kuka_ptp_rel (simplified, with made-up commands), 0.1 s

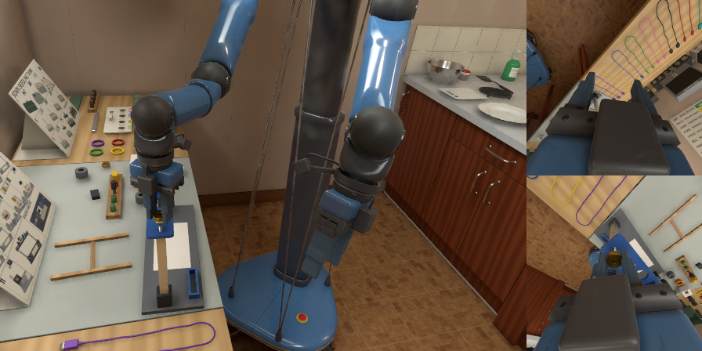R joints -17 50 52 0 -102 5, 672 -35 285, 0 0 -100, 21 -98 0, 27. L joints 14 42 80 10 -105 70, 694 337 368, 32 -8 -94, 93 -14 33, 67. Torso joints 820. Base. Camera 1177 462 813, -76 -39 -52, -50 86 8

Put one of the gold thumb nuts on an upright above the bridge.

R: PTP_REL {A1 0.05, A2 0.00, A3 -0.51, A4 0.00, A5 0.51, A6 -0.05}
R: GRIP(0.5)
